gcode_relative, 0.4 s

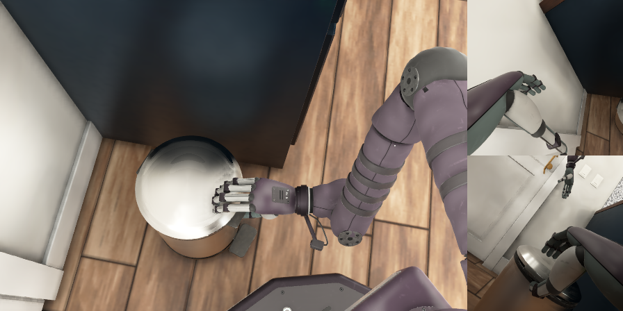R 463 -71 380, 44 59 -68, 41 55 73, 66, tips 15 1 140, 21 82 141, 4 82 140, -12 83 136, -27 86 121. L 650 258 800, 0 0 -100, -100 0 0, 114, tips 15 24 137, 21 -109 141, 4 -109 141, -13 -110 136, -28 -111 118. Camera 271 57 1389, 28 -19 -94, -57 -82 0

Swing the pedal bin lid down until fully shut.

T1 G91 G1 X0.0 Y0.2 Z-7.5 A0.0 B0.0 C0.0 S65.2
